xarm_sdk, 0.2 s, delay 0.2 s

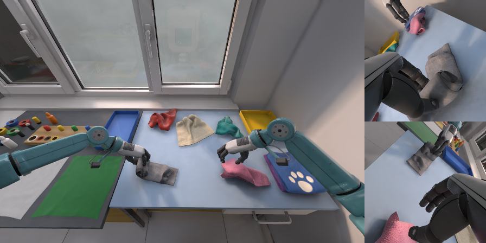R 464 -197 818, 0 0 -100, 21 98 0, 40, tips 15 19 124, 21 74 125, 4 75 126. L 487 183 758, 2 -11 -99, -10 99 -11, 10, tips 16 -30 124, 21 -55 126, 5 -55 125. Base. Head 0 43. Camera 177 0 1304, 73 0 -68, 0 -100 0
right.set_servo_cartesian([464.3, -197.2, 817.7, -180.0, 0.0, 168.0])
right.set_gripper_position(353)
right.move_thumb(14.9, 19.4, 124.4)
right.move_index(21.3, 73.9, 125.2)
right.move_middle(4.1, 74.7, 125.7)
left.set_servo_cartesian([487.0, 183.2, 758.4, -173.5, 0.6, -174.2])
left.set_gripper_position(89)
left.move_thumb(15.7, -30.1, 124.5)
left.move_index(21.4, -54.8, 125.9)
left.move_middle(4.6, -55.5, 124.9)
base.move(0.0, 0.0, 0.0)
head.move(0.1, 42.9)

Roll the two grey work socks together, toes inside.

right.set_servo_cartesian([464.2, -197.1, 817.6, -180.0, 0.0, 168.1])
right.set_gripper_position(352)
right.move_thumb(14.8, 19.7, 124.3)
right.move_index(21.3, 73.8, 125.3)
right.move_middle(3.9, 74.1, 126.0)
left.set_servo_cartesian([485.5, 172.4, 770.3, -185.8, 0.8, -179.1])
left.set_gripper_position(5)
left.move_thumb(15.9, -42.1, 120.7)
left.move_index(20.4, -45.8, 122.9)
left.move_middle(4.6, -51.5, 123.9)
base.move(-0.2, 0.1, 0.0)
